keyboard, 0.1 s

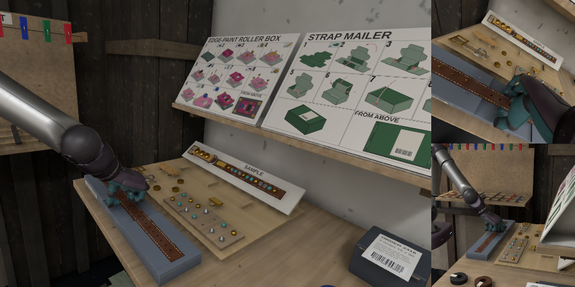R -211 376 596, -12 98 13, 76 0 65, 22, tips 17 21 107, 17 73 107, 6 44 74, -10 39 64, -21 39 59. Base. Camera 402, 2 30 95, 100 -8 0

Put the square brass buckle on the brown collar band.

> a1 r5 w9
